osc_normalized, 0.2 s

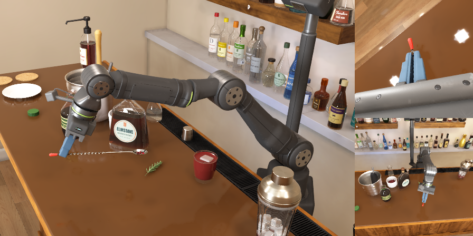R 513 -627 130, 16 -40 -90, -92 -38 0, 4. Camera 1434 -117 747, -88 -19 -44, -23 97 4

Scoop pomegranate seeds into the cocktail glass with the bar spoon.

[-0.192, 0.021, 0.199, -0.045, -0.021, 0.024, 1.00]
